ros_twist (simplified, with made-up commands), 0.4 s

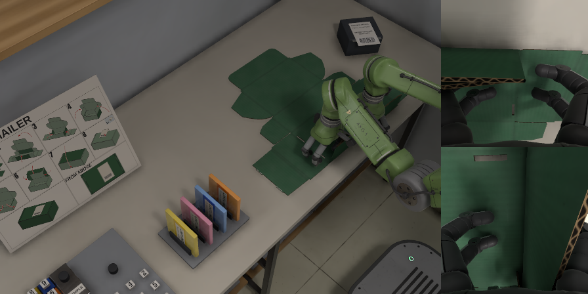R 461 -39 0, -1 0 -100, -100 0 1, 48, tips 18 -32 130, 18 32 131, -18 32 131, -18 -32 130. L 483 126 14, 0 1 -100, 0 100 1, 48, tips 18 32 131, 18 -32 131, -18 -33 130, -18 32 131. Base. Camera 23 961 1237, 44 -41 -80, -68 -73 0

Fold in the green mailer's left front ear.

right_twist: {linear: {x: 0.000, y: 0.000, z: 0.000}, angular: {x: 0.00, y: 0.00, z: 0.00}}
right_gripper: {position: 0.050}
right_thumb: {thumb_x: 0.000, thumb_y: 0.003, thumb_z: -0.001}
right_index: {index_x: 0.000, index_y: -0.002, index_z: -0.003}
right_middle: {middle_x: 0.000, middle_y: 0.000, middle_z: 0.000}
right_ring: {ring_x: 0.000, ring_y: 0.000, ring_z: 0.000}
left_twist: {linear: {x: 0.025, y: 0.041, z: 0.012}, angular: {x: -0.02, y: 0.00, z: 0.00}}
left_gripper: {position: 0.049}
left_thumb: {thumb_x: 0.000, thumb_y: 0.000, thumb_z: 0.000}
left_index: {index_x: 0.000, index_y: -0.002, index_z: -0.002}
left_middle: {middle_x: 0.000, middle_y: 0.000, middle_z: 0.000}
left_ring: {ring_x: 0.000, ring_y: 0.000, ring_z: 0.000}
cmd_vel: {linear: {x: 0.000, y: 0.000}, angular: {z: 0.000}}
